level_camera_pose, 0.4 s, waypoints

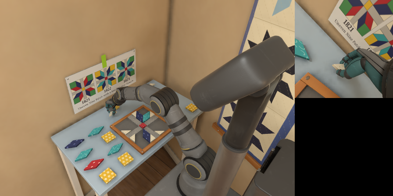R -190 826 899, 0 100 0, -70 0 72, 17, tips 13 25 104, 18 55 105, 3 55 106. Base. Camera 1691, 1 63 78, 100 -1 0
R453707475500600500430500572017t500500500i500500500m500500500 B500500500

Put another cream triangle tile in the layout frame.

R490705471500600500466500594003t500508498i499496499m500496499
